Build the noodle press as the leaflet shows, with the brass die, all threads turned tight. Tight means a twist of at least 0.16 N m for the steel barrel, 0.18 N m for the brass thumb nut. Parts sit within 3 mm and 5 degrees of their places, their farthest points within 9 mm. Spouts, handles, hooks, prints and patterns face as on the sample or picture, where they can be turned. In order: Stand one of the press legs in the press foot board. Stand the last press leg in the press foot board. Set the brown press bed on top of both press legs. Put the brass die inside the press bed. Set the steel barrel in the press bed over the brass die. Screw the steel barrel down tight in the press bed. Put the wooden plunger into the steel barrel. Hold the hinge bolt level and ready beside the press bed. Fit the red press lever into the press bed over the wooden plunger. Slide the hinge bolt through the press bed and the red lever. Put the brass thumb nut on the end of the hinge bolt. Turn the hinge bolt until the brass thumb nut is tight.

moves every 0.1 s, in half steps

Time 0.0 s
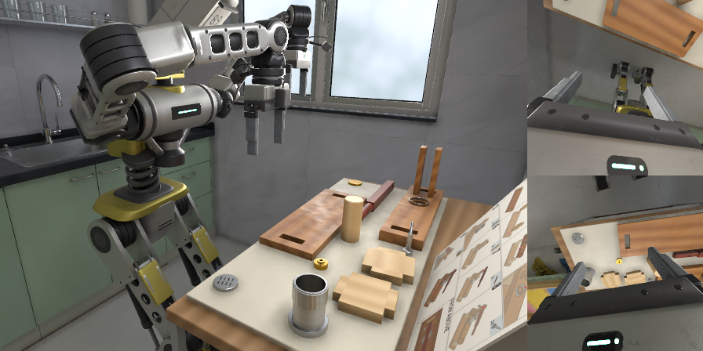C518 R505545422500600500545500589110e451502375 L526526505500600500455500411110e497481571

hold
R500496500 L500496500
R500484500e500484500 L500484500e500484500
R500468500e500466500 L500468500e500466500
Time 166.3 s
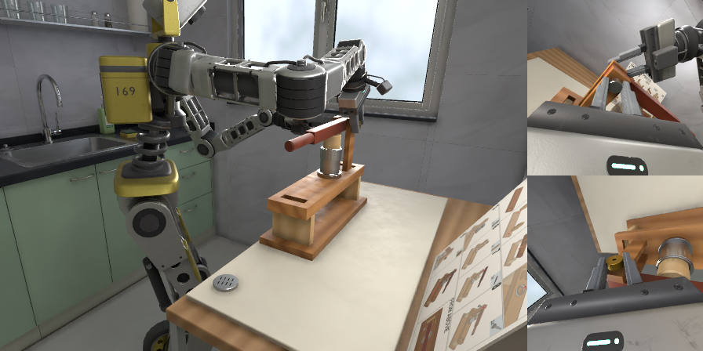C518 R568544482528587542454550427028e519513398 L553542490584500446450464421023e451574553

L498498498589502443500
L498498498591502441500
L498498498591502441500
L498498498591502441500
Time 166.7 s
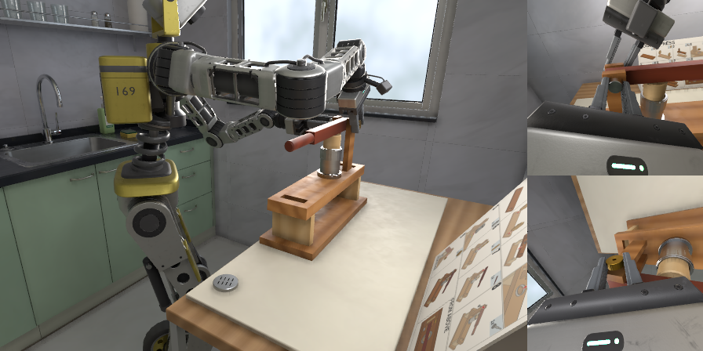C518 R568544482528587541454550427028e519513398 L553542490584500446451543424023e458567566

L498498498593502441500
L498498498593502441500
L498498498593502443500
L498498498591502443500
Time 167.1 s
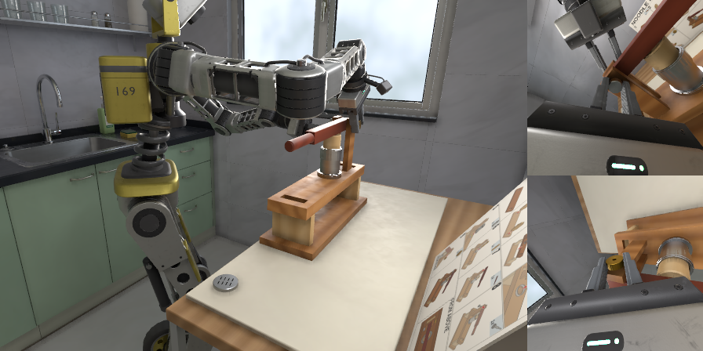C518 R568544482528587541454550427028e519513398 L553542490584501446483595475023e464557576

L498500500591502443500
L498500500593502441500
R500498500 L498500500593502441500e534432529
L498500500591502443500
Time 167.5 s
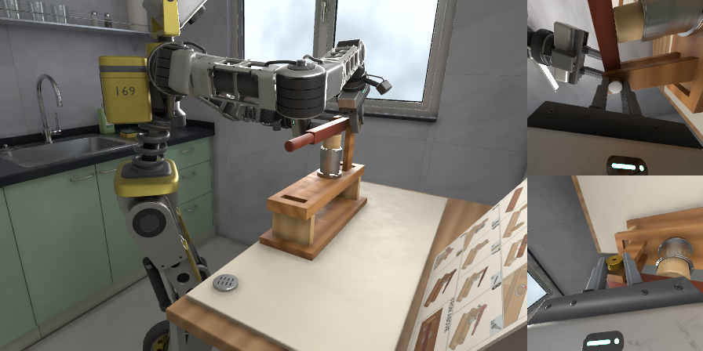C518 R568544482528587541454550427028e519513398 L553542489584501446526587542023e471544582

L498500500591502443500
L498500500591502443500
L500500500591500443500
L500500500591500443500
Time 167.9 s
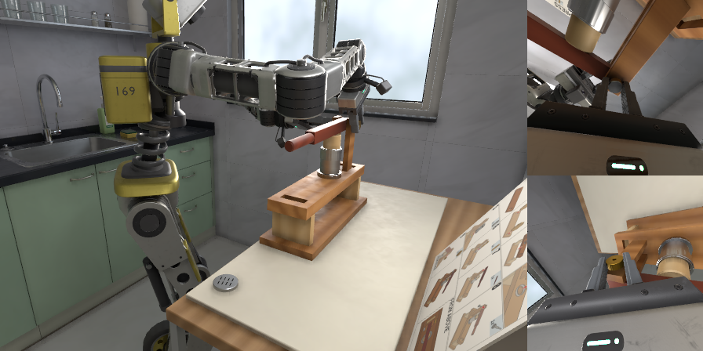C518 R568544482528587541454550427028e519513398 L553542489585500447552524582023e478530584

L500500500593500443500
L500500500593500443500e529420486
L500500502593500443500
R498498500 L500500502591500443500
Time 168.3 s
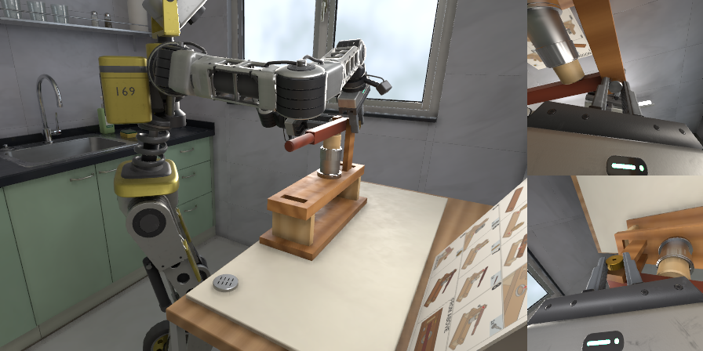C518 R568544482528587542454550427028e519514398 L553542489585500447544445571023e484514581

L500500502591500445500
L500500502586500446500
L500500502567500459500
L500498502544500473500e508460477
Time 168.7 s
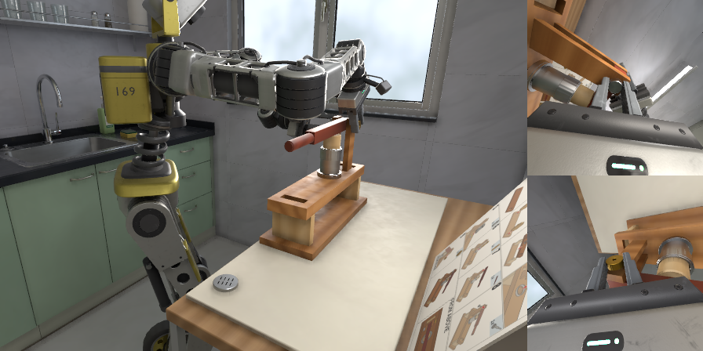C518 R568544482528587542453550427028e519514398 L553542489585499447517405527023e488501575

L500498502523500488500
L500498502506500496515
L500498502500500500500
L500500500
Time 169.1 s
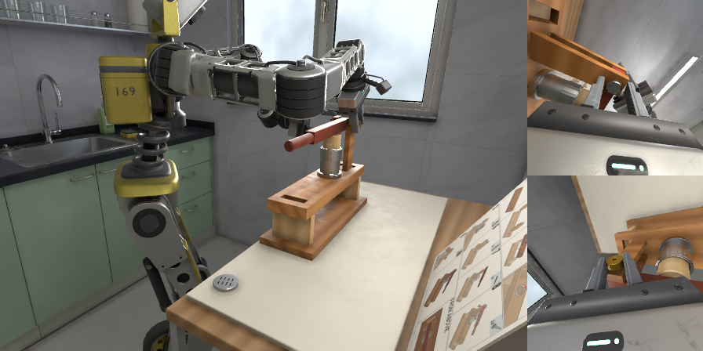C518 R568544482528587541454550427028e519514398 L553542490585500447513403521038e488498573

hold
L500500500496500502500
L498500500483500511500
L498500500468500522500
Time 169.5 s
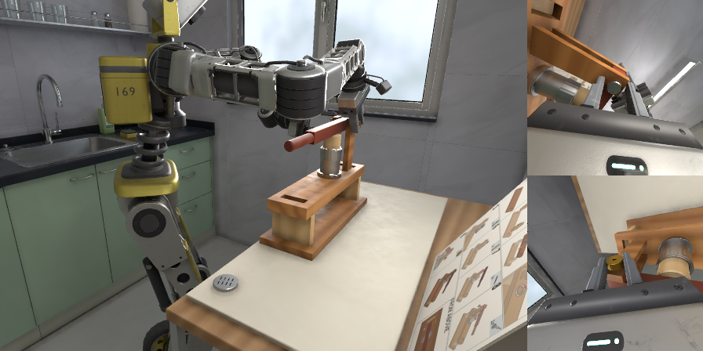C518 R568544482528587541454550427028e519514398 L553542490585500447518406529038e488499574

L498500498443500536500
L500500500422500548500
L500500500411500555500
L498500500409500557500e480566525
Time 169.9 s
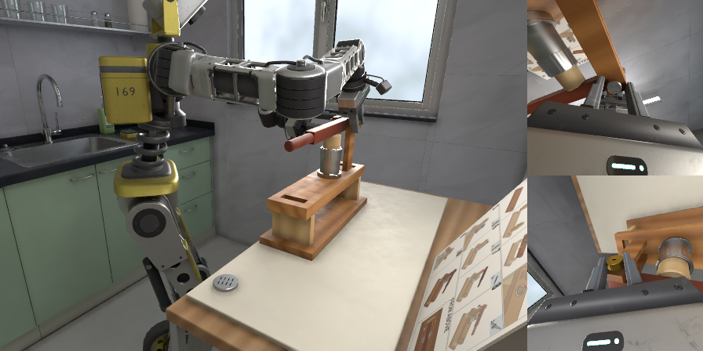C518 R568544482528587541454550427028e519514397 L553542490585501447547450573038e485511581

L498500500409500557500
L498500500409500557500
L500500500409498557500
L500500498409498557500
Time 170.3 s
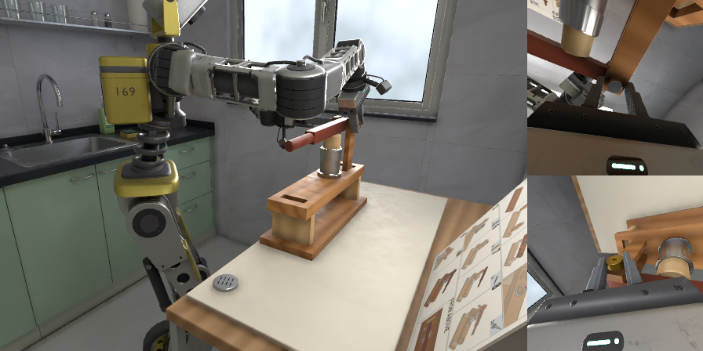C518 R568544482528587541454550427028e519514397 L553542489584501446551529581038e479526584

L500500500407500557500
L500498500407500555500
L500498500409500557500e471562488
L498500500409500557500
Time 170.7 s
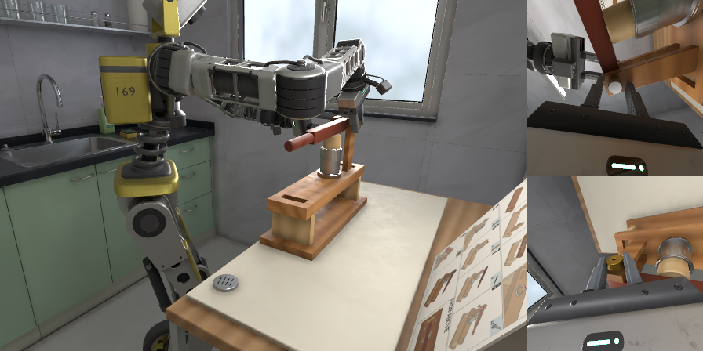C518 R568544482528587541454550427028e519513397 L553541489584501446523590537038e473542583

L500498500409498557500
L498500498411500557500
L498500498409500557500
L500500500409500557500
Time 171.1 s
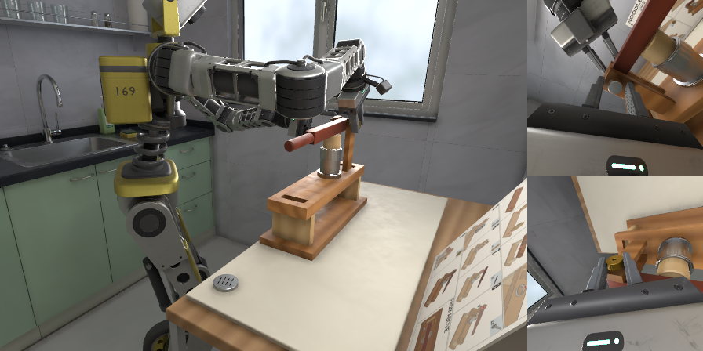C518 R568544482528587541454550427028e519513397 L553542489584500445480593470038e466555577

L500500500409500557500
L500500500411498557500
L498500498411498557500
L498498498409500555500
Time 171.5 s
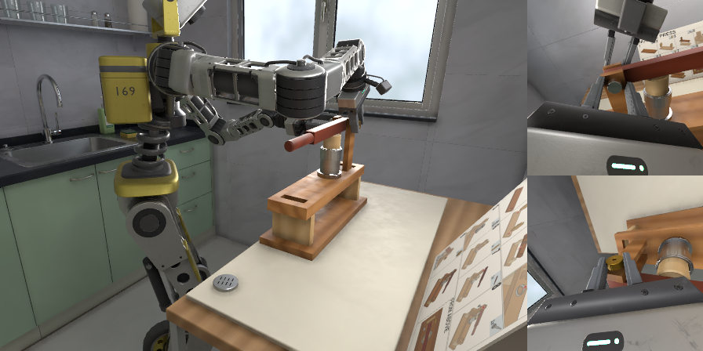C518 R568544482528587541454550427028e519513397 L553542489584500446450538422038e459565568

L500498500409500555500e474534452
L500500500411500557500
L500500500411500557500
L500500498416500554500
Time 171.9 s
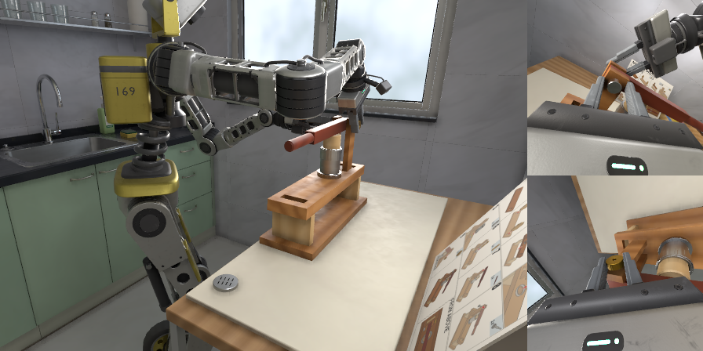C518 R568544482528587541454550427028e519513397 L553542490584499446450460423038e453572557

L500500500435500541500
L498500498456500527500
L500500500479500514500
L500498500494500504462
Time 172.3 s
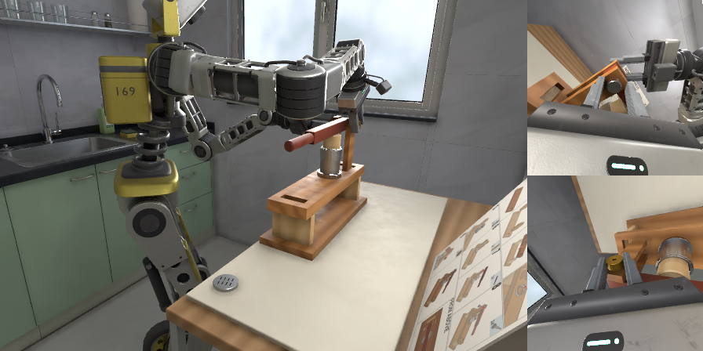C518 R568544482528587541454550427028e519513397 L553542490584500446460431439038e449575548

L500498500
hold
L500500500502500500500
hold
